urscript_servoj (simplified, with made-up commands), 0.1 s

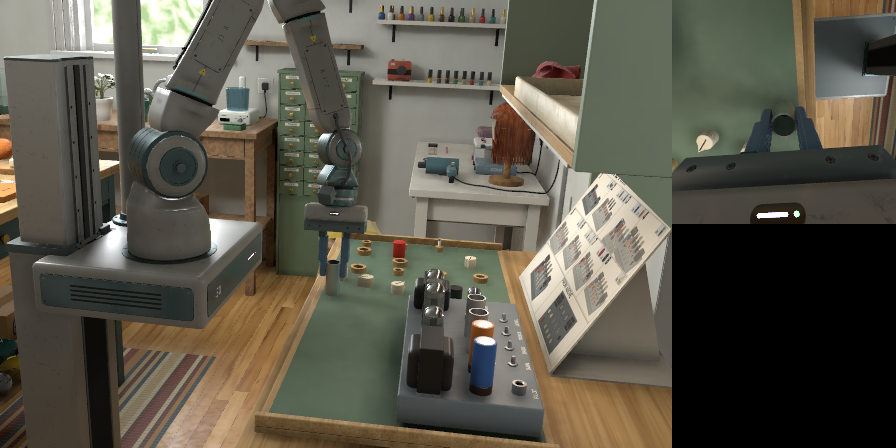R joints -42 22 -20 143 -6 20 117, 342 84 57, 1 -17 -99, -100 -3 -1, 26. Torso joints 568. Base. Camera 545 -1118 496, -16 95 -28, 98 17 4
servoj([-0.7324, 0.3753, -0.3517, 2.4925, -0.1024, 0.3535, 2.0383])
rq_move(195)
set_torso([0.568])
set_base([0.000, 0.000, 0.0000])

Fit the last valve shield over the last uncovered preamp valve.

servoj([-0.7227, 0.2600, -0.3690, 2.4674, -0.1690, 0.4681, 1.9415])
rq_move(217)
set_base([0.000, 0.000, -0.0004])
